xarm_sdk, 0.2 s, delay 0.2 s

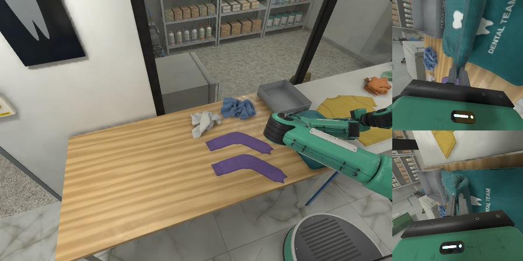R 527 -85 168, 68 2 -73, -73 -2 -68, 7. L 522 117 168, 68 1 -73, -73 -2 -68, 7. Base. Camera 15 908 990, 64 -19 -74, -31 -95 -2
right.set_servo_cartesian([527.0, -84.5, 167.6, -136.8, 0.0, -88.3])
right.set_gripper_position(56)
left.set_servo_cartesian([522.4, 116.9, 168.2, -136.9, -0.4, -88.6])
left.set_gripper_position(51)
base.move(0.0, 0.0, 0.0)

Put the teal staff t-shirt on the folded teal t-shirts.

right.set_servo_cartesian([491.5, -85.4, 135.4, -137.5, -0.4, -88.3])
right.set_gripper_position(53)
left.set_servo_cartesian([487.1, 116.0, 135.9, -137.5, -0.4, -88.5])
left.set_gripper_position(31)
base.move(0.0, -0.2, 0.0)
